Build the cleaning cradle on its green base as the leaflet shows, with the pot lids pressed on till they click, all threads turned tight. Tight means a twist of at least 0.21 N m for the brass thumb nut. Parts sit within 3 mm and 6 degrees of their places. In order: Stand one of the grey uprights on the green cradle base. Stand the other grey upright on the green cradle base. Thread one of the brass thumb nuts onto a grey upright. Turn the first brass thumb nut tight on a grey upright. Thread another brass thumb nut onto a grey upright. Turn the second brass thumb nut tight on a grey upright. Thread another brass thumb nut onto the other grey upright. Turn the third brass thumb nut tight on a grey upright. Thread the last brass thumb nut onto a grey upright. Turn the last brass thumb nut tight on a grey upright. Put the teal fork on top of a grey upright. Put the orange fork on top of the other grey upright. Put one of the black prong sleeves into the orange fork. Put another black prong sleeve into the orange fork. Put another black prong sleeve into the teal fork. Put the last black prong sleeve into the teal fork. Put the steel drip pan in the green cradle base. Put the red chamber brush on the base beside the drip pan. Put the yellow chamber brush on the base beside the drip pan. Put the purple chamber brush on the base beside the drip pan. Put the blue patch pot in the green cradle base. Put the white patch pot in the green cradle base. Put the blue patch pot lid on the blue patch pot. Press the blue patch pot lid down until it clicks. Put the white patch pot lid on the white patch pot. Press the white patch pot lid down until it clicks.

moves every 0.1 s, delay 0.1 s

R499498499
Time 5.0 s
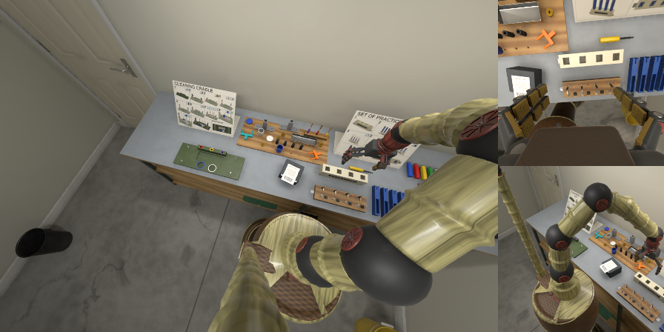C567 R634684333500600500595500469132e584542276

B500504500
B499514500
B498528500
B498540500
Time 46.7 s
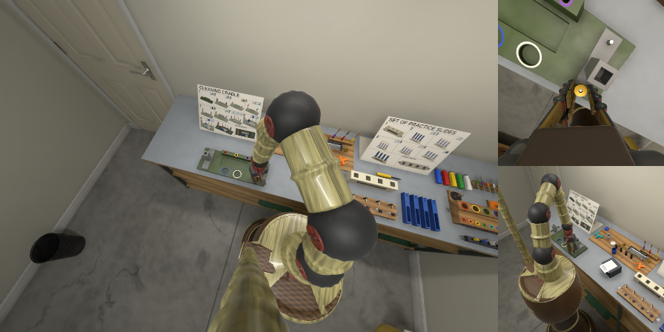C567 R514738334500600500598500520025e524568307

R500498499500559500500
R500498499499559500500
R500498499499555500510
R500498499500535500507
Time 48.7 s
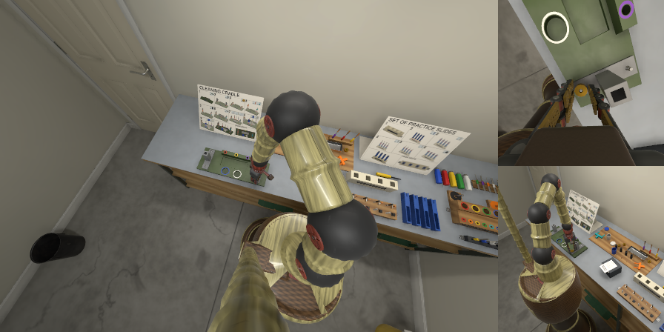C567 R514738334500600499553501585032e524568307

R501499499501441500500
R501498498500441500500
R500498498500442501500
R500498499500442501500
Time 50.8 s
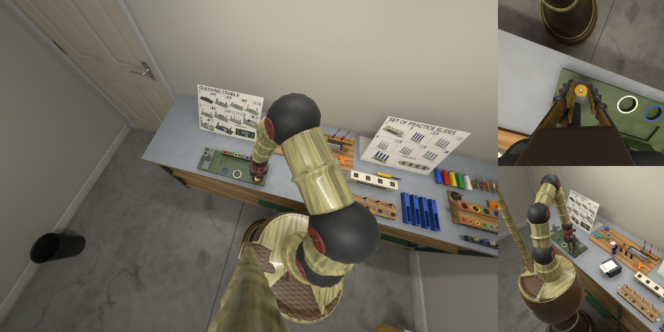C567 R514738334500600500400500506025e524569306

R500498499500559500500
R500498499500559500500
R500498499500558500500
R501498499500558500500
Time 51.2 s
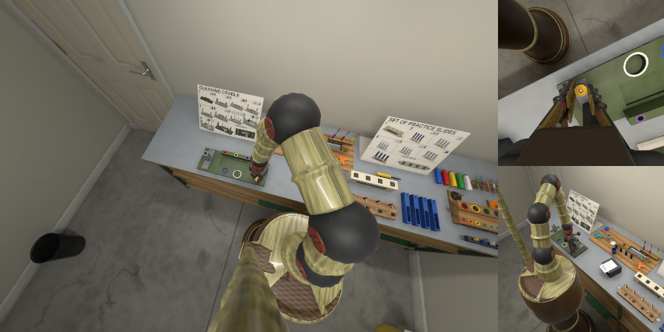C567 R513738334500600500436500577025e524569306

R501498499500559500500
R501498499500559500500
R501498499500559500500
R501498499500559499500
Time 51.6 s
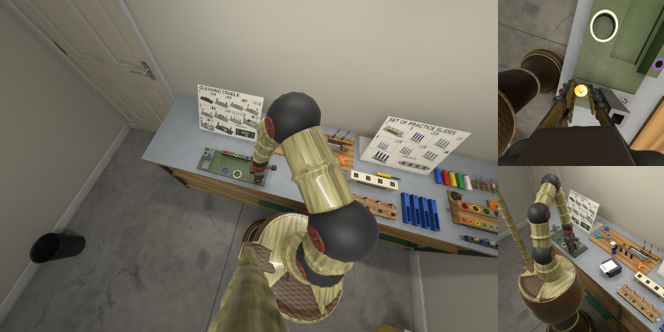C567 R514738334499600500513500599025e524568307

R501498499500558499500
R501498499500558500500
R501498499500559500500
R501498499500559500500
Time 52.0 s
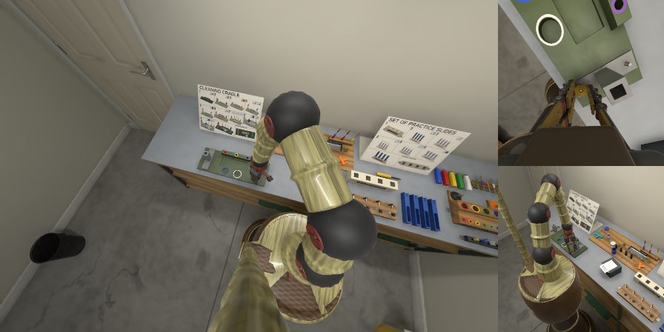C567 R514738334500600500576500565025e524568307

R501498499500558500500
R501498499500558500500
R501498499500558499500
R501498499500559499500
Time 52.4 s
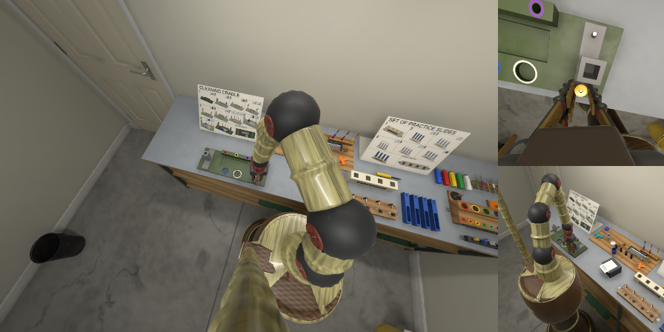C567 R514738334500600500599500489025e524568308

R501498499500555499510
R501498499500536500507
hold
hold
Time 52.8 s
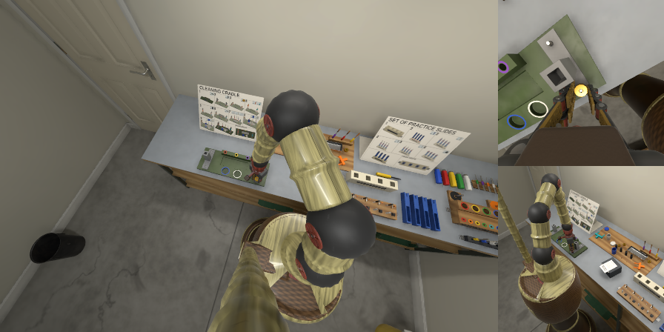C567 R514738334500600500568500426025e524568308

hold
hold
R500498498500496500500
R500498498500477500500
